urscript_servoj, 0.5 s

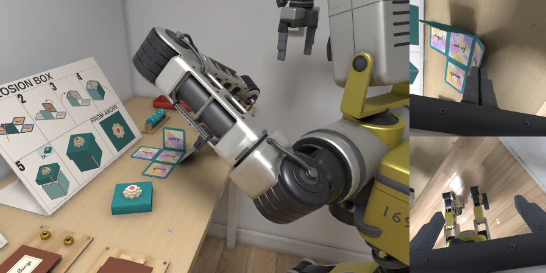R joints 158 34 -123 90 -38 103 -134, 358 -187 292, 0 0 -100, 0 -100 0, 110. L joints 127 16 -118 115 -93 83 37, 439 99 60, 48 33 -81, -67 -47 -58, 2. Torso joints 232. Base. Camera -167 557 462, 70 -55 -45, -62 -78 0
servoj([2.7578, 0.5987, -2.1469, 1.5738, -0.6627, 1.8037, -2.3465]) # right
rq_move(0) # right
servoj([2.2081, 0.2768, -2.0636, 1.9999, -1.6260, 1.4429, 0.6534]) # left
rq_move(251) # left
set_torso([0.232])
set_base([0.000, 0.000, 0.0000])

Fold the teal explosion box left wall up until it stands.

servoj([2.7569, 0.5979, -2.1470, 1.5724, -0.6629, 1.8041, -2.3472]) # right
servoj([1.9960, 0.4856, -1.8957, 1.4051, -1.0983, 1.5350, -0.1125]) # left
rq_move(247) # left
set_base([0.000, 0.000, 0.0002])
